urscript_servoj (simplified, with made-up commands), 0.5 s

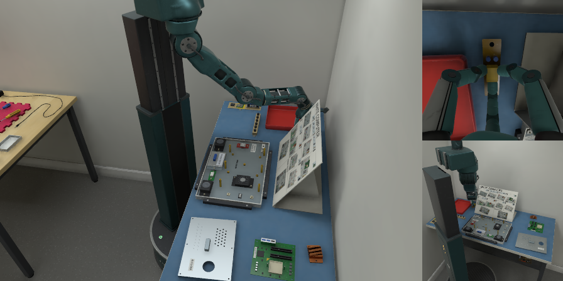R joints -58 36 47 18 -47 135, 372 475 31, 18 -3 -98, 3 -100 4, 19, tips 0 -18 152, 15 9 152, -16 9 151. Torso joints 751. Base. Camera 988 -775 1043, -57 55 -62, 72 69 -5
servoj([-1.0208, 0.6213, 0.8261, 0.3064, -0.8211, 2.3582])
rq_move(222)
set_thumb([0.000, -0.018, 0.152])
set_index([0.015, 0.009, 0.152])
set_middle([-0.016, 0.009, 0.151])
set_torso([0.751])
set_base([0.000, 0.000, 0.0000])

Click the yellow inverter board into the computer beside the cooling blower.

servoj([-1.0286, 0.6048, 1.2939, 0.2816, -1.2811, 2.3482])
rq_move(248)
set_thumb([0.000, 0.008, 0.137])
set_index([-0.014, -0.008, 0.130])
set_middle([0.012, -0.008, 0.131])
